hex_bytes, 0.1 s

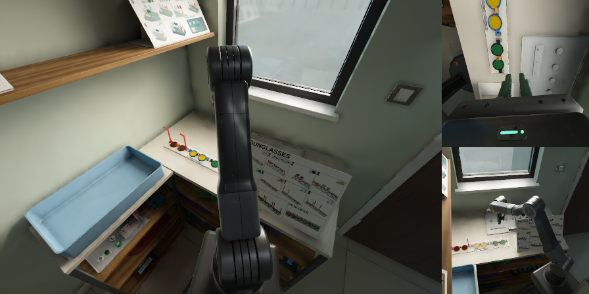R 44 573 737, -2 100 1, 44 0 90, 16. Base. Head 12 42. Camera 781, 0 67 74, 100 0 0

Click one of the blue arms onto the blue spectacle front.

6ED7F280B8118065C0D30800800800800800
